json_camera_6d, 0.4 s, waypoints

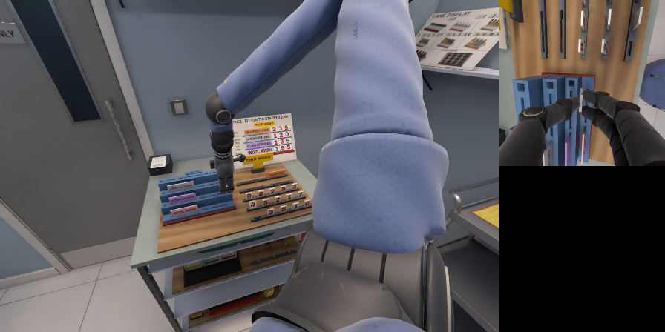R -103 86 805, -5 72 70, 28 68 -68, 0, tips 0 -14 176, 15 9 177, -15 9 177. Base. Head -51 33. Camera 1517, 0 -83 -55
{"arm": {"position": [-0.103, 0.086, 0.805], "rotation": [0.960, -0.158, 0.232, 0.277, 0.679, -0.680], "gripper": 0.000, "thumb": [0.000, -0.014, 0.176], "index": [0.015, 0.009, 0.177], "middle": [-0.015, 0.009, 0.177]}, "base": [0.000, 0.000, 0.000], "head": [-0.897, 0.582]}

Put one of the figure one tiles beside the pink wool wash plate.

{"arm": {"position": [-0.182, 0.119, 0.774], "rotation": [0.956, -0.164, 0.245, 0.286, 0.707, -0.646], "gripper": 0.000, "thumb": [0.000, -0.005, 0.172], "index": [0.015, 0.002, 0.174], "middle": [-0.015, 0.001, 0.174]}, "base": [0.000, 0.000, 0.000], "head": [-0.897, 0.582]}
